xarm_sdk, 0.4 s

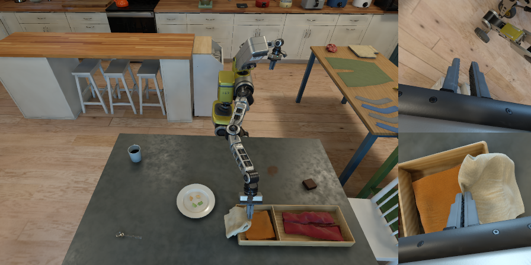R 51 -889 87, 3 -54 -84, -100 -5 0, 2. L 326 368 263, -12 -16 -98, -84 -51 19, 18. Base. Camera -158 -1488 1210, -5 73 -68, 100 6 -1
right.set_servo_cartesian([51.1, -889.0, 87.3, -179.9, -33.0, -87.4])
right.set_gripper_position(18)
left.set_servo_cartesian([325.6, 367.9, 263.0, 169.1, -4.0, -57.9])
left.set_gripper_position(136)
base.move(0.0, 0.0, 0.0)

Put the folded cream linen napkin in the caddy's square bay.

right.set_servo_cartesian([74.7, -888.6, 76.7, -179.9, -33.0, -87.4])
right.set_gripper_position(0)
base.move(0.1, 0.0, 0.0)
